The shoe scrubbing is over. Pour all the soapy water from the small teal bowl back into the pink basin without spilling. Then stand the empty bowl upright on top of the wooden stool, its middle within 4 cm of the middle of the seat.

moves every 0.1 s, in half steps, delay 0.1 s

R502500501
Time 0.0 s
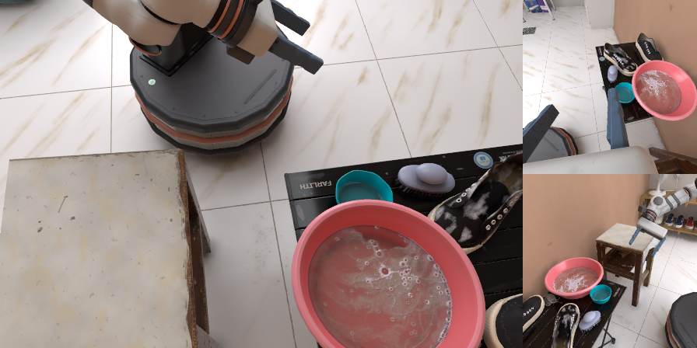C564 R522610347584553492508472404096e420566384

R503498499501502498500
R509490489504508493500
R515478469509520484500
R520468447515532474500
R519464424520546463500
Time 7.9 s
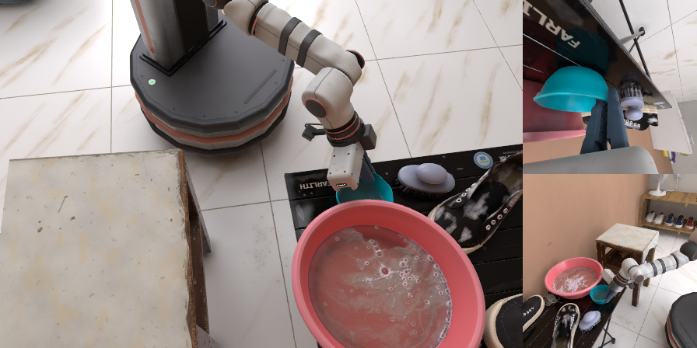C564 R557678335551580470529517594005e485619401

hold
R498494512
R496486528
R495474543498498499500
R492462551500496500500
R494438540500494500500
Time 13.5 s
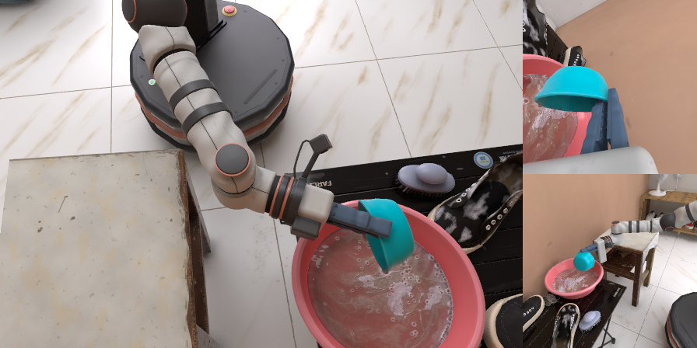C564 R545628291594499467495401491004e463603366

R488496500501504489500
R493496501501502494500
hold
hold
hold
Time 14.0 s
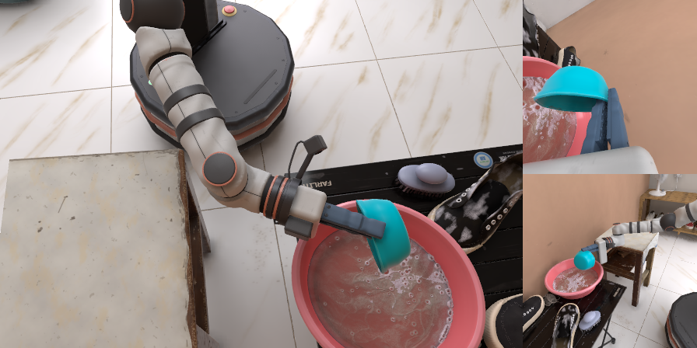C564 R543628291594494465490401490004e463603366

hold
hold
R500496504
hold
hold
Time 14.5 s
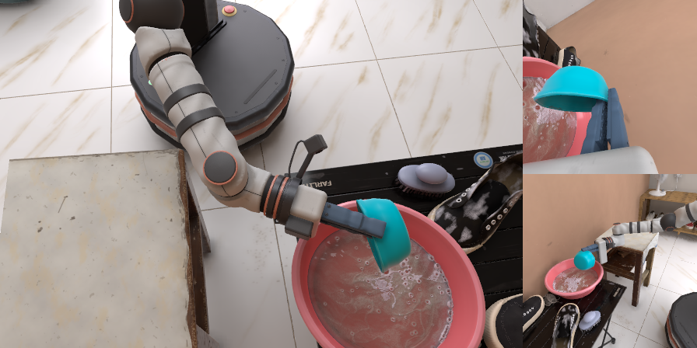C564 R543628291594494465490401490004e462603366

hold
R509496505498496508500
R518492508494492519500
R522488510492490527500
R521486512491490532500
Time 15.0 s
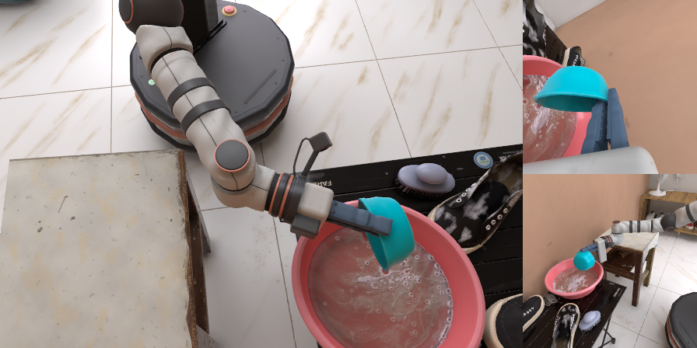C564 R546627292595505470504400493004e462604367

R518486512489492533500
R516484513488494534500
R510484515488498534500
R504486514488500534500
R496486511485500535500
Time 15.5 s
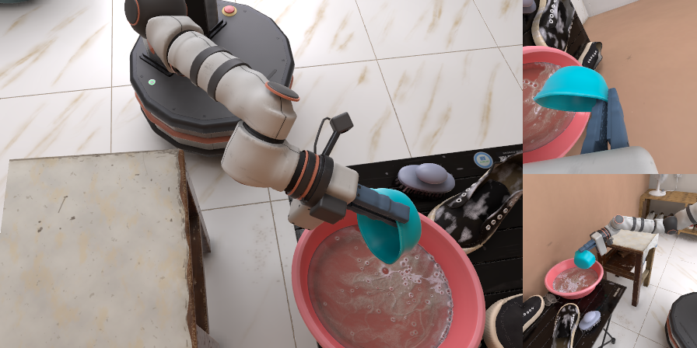C564 R549623295590533473536407504004e464606369

R490486510487502536500
R481488510488506534500
R473490508488510534500
R465492506488510534500
R457494504491510534500
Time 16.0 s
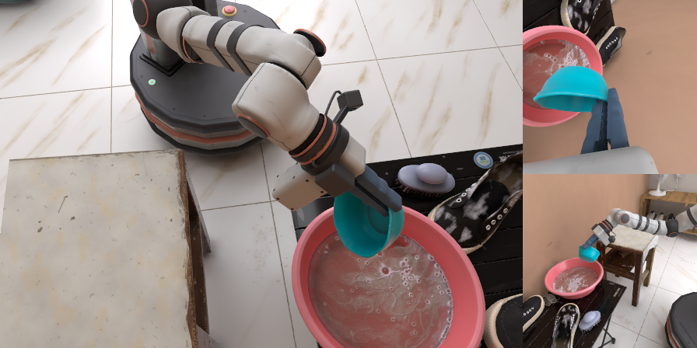C564 R543620297573557462565425511004e465609371

R447500500492512535500
R436506499492514535500
R429508497492514535500
R421510495494514536500
R412516494497516535500
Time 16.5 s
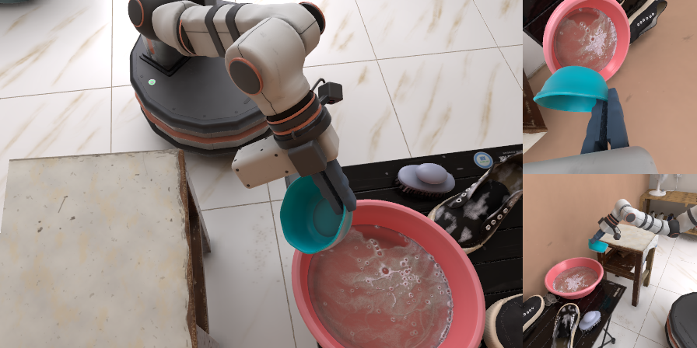C564 R526621296546573449586449506004e462610372

R404518492497518535500
R396520490497518535500
R389522489499518534500
R386524487502518533500
R384526486502518533500
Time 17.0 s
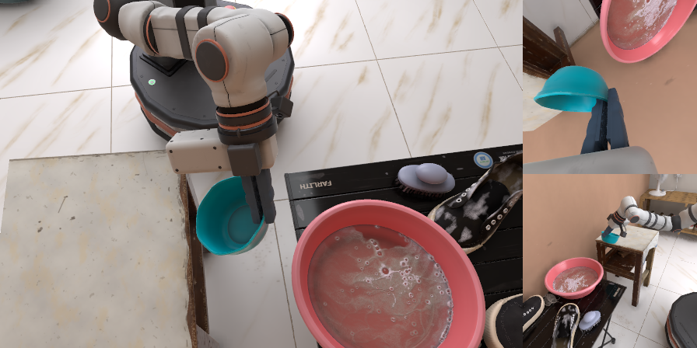C564 R497626293513581443597478491004e448607371

R383526488503518531500
R384526491504518530500
R384526491503518527500
R387528490504518525500
R390530492505516523500
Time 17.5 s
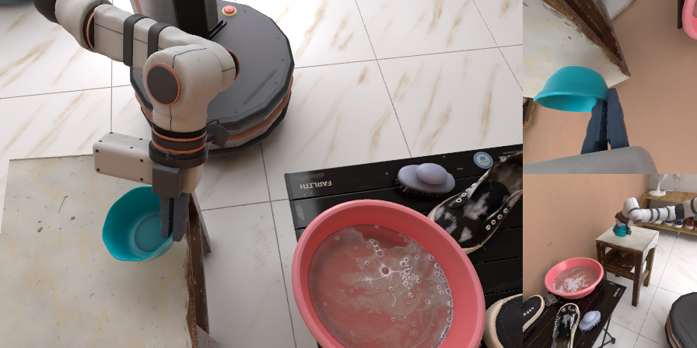C564 R466634290483582445597503474004e429597369

R395532492506514522500
R413534495505512516500
R435538498503510511500
R462536502501504507500
R483530502
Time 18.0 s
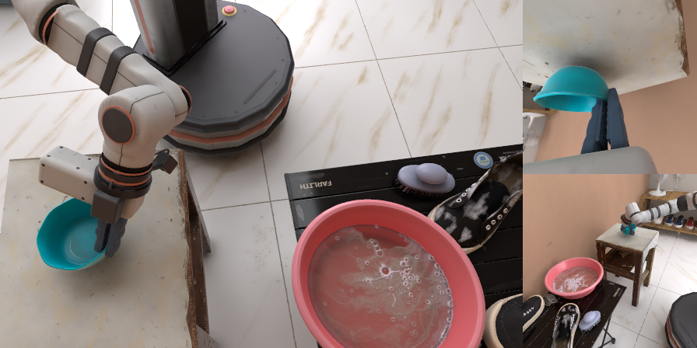C564 R446644288467580451592517466004e423592369

R495522502
R499518502
hold
hold
hold
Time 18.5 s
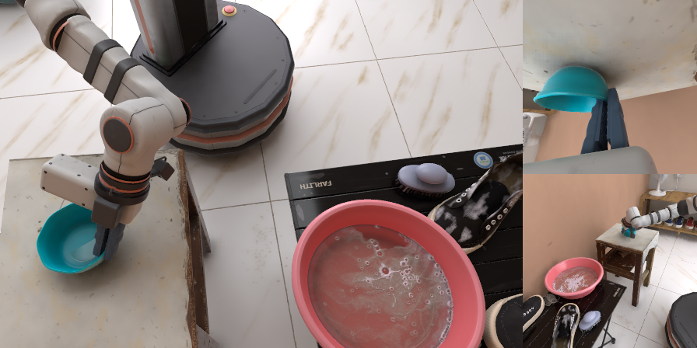C564 R445647288466580450592517466004e425596371

R502502501500502500530
hold
hold
R501498503
R501498503
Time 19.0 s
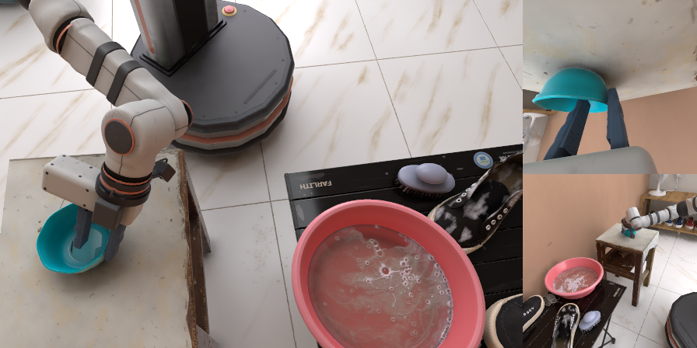C564 R445648288466580451592517465036e425597371

hold
R505492498
R514482496
R523464496
R528446495
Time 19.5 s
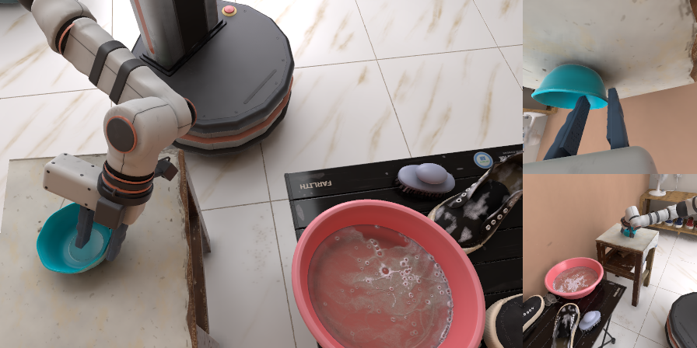C564 R448644287466580451592517465036e427597370

R533436493
R541434493
R540440495
R535454494
R524472497
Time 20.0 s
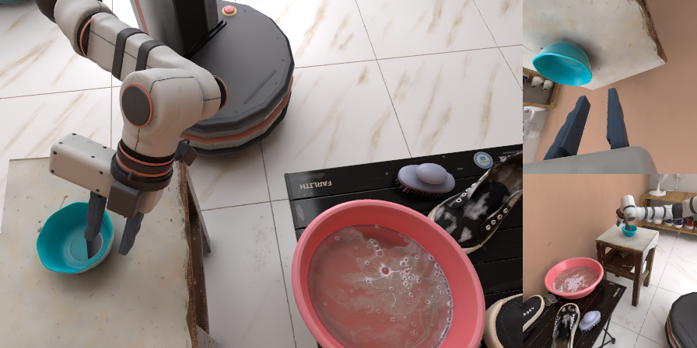C564 R457628285466580451592517465036e438599366

R512488500
R502498501500500500500
hold
hold
R502498501
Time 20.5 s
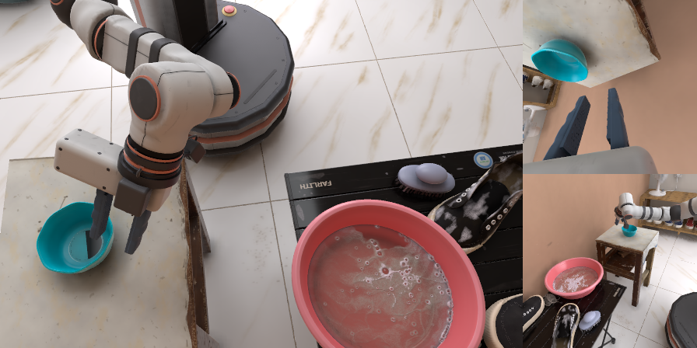C564 R459627285466580451592518465036e440600366

hold
hold
hold
hold
hold
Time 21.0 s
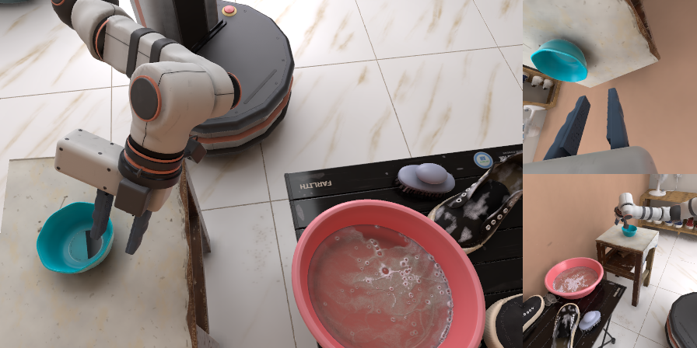C564 R459627285466580451592518465036e440600366

hold
hold
hold
hold
hold
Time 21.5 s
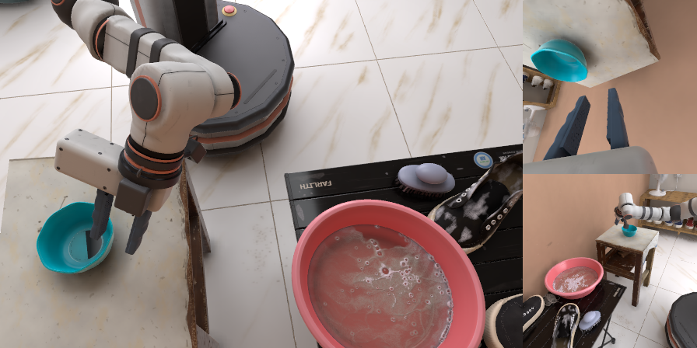C564 R459627285466580451592518465036e440600366

hold
hold
hold
hold
hold
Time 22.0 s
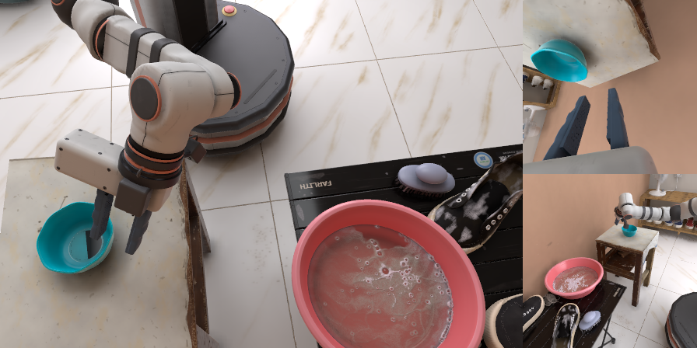C564 R459627285466580451592518465036e440600366

done
